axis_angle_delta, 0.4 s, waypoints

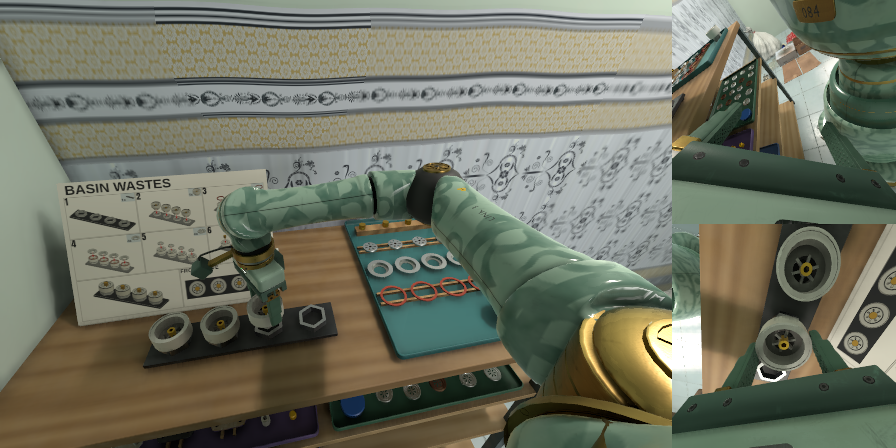R 530 -208 77, 0 0 -100, 100 -4 0, 67. L 272 37 -18, -35 -82 -45, -53 57 -63, 110. Base. Head -43 33. Camera 170 -61 503, 61 -57 -54, -68 -73 0

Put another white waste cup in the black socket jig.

right position: 0.1 0.0 -0.2; rotation: -0.27 -0.96 0.07 0.4; gripper: 5.9
left position: 0.0 0.0 0.0
base: 0.0 0.0 0.0
